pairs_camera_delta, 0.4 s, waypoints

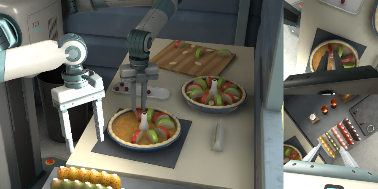R -152 127 1244, 8 92 38, -82 28 -50, 80. L -11 44 1666, -1 86 51, 98 -9 18, 22. Base. Camera 958, 1 -86 -51

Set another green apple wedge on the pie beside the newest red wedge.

R: position x=+0 y=+0 z=+0 | L: position x=+30 y=-49 z=+39 rotation rx=+0.0 ry=+1.2 rz=+0.6 | base forward=+0 left=+0 turn_left=+0.0
